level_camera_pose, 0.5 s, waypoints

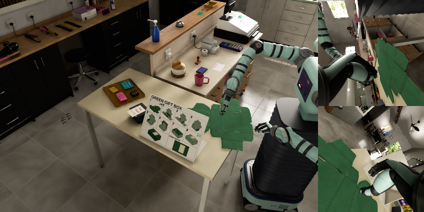R 407 1123 1234, -27 96 -9, -37 -19 -91, 45, tips 12 10 105, 17 68 105, 4 68 106. L 583 1121 1055, -71 64 28, -25 14 -96, 0, tips 12 -36 104, 19 -43 106, 3 -41 105. Base. Camera 2113, -1 65 76, 100 2 0
R602781558473596491463481409045t500500500i500500500m500500500 L646780514429564528475514404000t500500500i500500500m500500500 B500500500

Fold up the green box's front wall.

R598785553471596504450489414046i500500499 Lt500497499i500502499m500501500 B500500501
